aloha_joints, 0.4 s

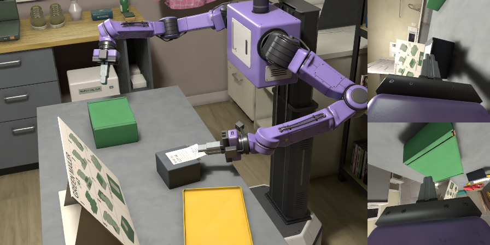R joints 74 32 119 72 -66 -84 -7, 665 -98 168, 27 56 -79, -91 42 -1, 0. L joints 121 142 35 127 -30 -20 1, 417 392 81, 94 -31 -14, -15 -2 -99, 0. Torso joints 724. Base. Camera 808 1725 923, -21 -86 -47, -96 27 -5
[2.106, 2.476, 0.614, 2.220, -0.526, -0.355, 0.024, 0.00, 1.287, 0.551, 2.074, 1.255, -1.159, -1.470, -0.127, 0.00, 0.724, 0.000, 0.000, 0.000]

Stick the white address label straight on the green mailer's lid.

[1.961, 2.440, 0.805, 2.359, -0.588, -0.287, 0.202, 0.00, 1.286, 0.552, 2.074, 1.255, -1.159, -1.469, -0.128, 0.00, 0.724, 0.000, 0.000, 0.000]
